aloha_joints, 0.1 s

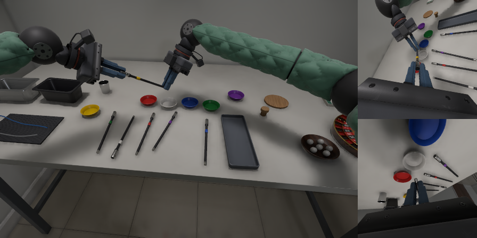R joints 88 10 -83 78 117 -83 112, 760 225 94, -39 38 -84, -70 -71 0, 7. L joints 123 86 -116 131 96 -37 -45, 647 337 188, 59 -59 -55, -77 -22 -60, 11. Torso joints 492. Camera 144 26 462, 75 18 -64, 24 -97 0
[2.154, 1.505, -2.017, 2.294, 1.674, -0.654, -0.790, 0.10, 1.539, 0.183, -1.457, 1.367, 2.048, -1.441, 1.947, 0.06, 0.492]

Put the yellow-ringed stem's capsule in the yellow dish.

[2.137, 1.508, -1.999, 2.296, 1.669, -0.657, -0.305, 0.00, 1.540, 0.183, -1.458, 1.367, 2.047, -1.441, 1.949, 0.00, 0.492]
